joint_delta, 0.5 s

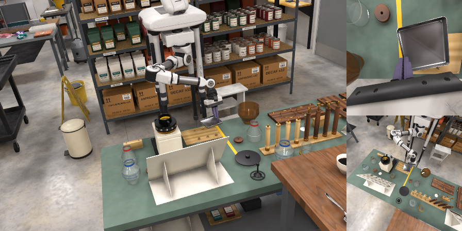R joints 51 96 -106 132 -111 70 -105, 635 90 120, 25 5 -97, 18 -98 -1, 2. Torso joints 690. Base. Camera 2299 -463 1117, -87 14 -48, 23 97 -12

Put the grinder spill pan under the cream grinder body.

R705510418566420433445498
